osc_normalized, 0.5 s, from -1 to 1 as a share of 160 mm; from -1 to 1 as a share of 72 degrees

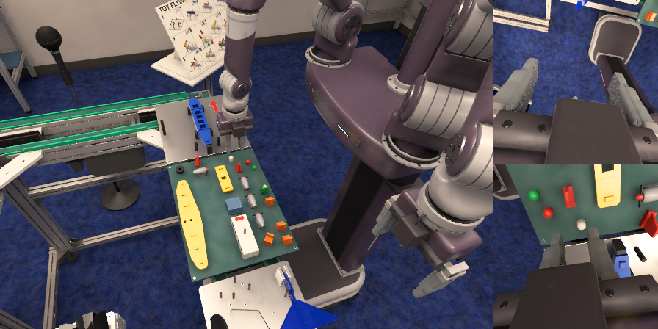R 363 -121 1007, 1 -1 -100, 100 -1 1, 32. L 252 399 1234, 0 0 -100, 0 -100 0, 94. Base. Camera 563 522 1685, -23 -62 -75, -95 32 3

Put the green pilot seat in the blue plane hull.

[-0.219, 0.664, -0.004, -0.001, -0.001, 0.000, 0.32, -0.001, 0.005, -0.001, 0.000, 0.000, 0.000, -1.00, 0.000, 0.000, 0.000]
